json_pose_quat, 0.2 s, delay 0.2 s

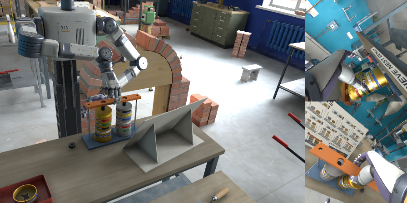R 540 71 231, 1 0 -100, 100 0 1, 36, tips 15 21 124, 24 72 125, 6 72 125, -10 42 56, -22 42 51. L 412 14 82, 96 -26 -15, 26 96 1, 96, tips 15 12 123, 23 -106 124, 6 -106 126, -10 -40 67, -21 -39 60. Base. Camera 1554 -395 856, -72 50 -49, 52 85 10
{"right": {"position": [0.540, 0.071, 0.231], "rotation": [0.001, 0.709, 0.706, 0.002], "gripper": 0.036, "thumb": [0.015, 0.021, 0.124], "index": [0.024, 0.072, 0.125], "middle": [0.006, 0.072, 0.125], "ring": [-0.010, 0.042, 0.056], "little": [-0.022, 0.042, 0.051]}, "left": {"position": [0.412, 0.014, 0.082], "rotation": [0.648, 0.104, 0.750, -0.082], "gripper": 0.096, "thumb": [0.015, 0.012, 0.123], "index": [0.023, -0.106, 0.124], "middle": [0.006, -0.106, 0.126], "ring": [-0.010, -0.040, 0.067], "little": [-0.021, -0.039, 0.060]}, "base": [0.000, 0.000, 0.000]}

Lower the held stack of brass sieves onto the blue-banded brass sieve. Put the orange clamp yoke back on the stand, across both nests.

{"right": {"position": [0.540, 0.069, 0.220], "rotation": [-0.002, 0.709, 0.706, -0.001], "gripper": 0.021, "thumb": [0.018, 0.053, 0.114], "index": [0.022, 0.055, 0.121], "middle": [0.005, 0.057, 0.120], "ring": [-0.010, 0.042, 0.057], "little": [-0.021, 0.042, 0.051]}, "left": {"position": [0.411, 0.014, 0.082], "thumb": [0.015, 0.012, 0.124], "index": [0.023, -0.106, 0.125], "middle": [0.006, -0.106, 0.125], "little": [-0.021, -0.039, 0.059]}}
